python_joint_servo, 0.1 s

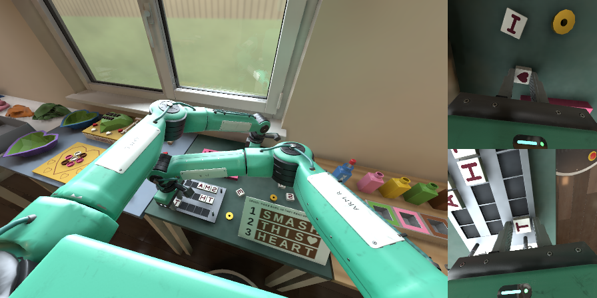R joints 79 -20 -98 82 -99 84 18, 372 266 27, 0 0 -100, -100 8 0, 37. L joints 90 5 -110 62 99 -72 -39, 693 -9 18, 1 0 -100, -100 8 -1, 27. Torso joints 590. Base. Camera 137 20 586, 71 16 -69, 22 -97 0
right.servo_j([1.387, -0.343, -1.718, 1.439, -1.734, 1.469, 0.310])
right.gripper.move(0.037)
left.servo_j([1.565, 0.095, -1.925, 1.085, 1.728, -1.249, -0.689])
left.gripper.move(0.027)
torso.move(0.590)
base.move(0.000, 0.000, 0.000)

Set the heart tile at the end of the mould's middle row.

right.servo_j([1.404, -0.338, -1.699, 1.453, -1.720, 1.485, 0.316])
left.servo_j([1.581, 0.104, -1.915, 1.099, 1.732, -1.264, -0.677])
left.gripper.move(0.017)
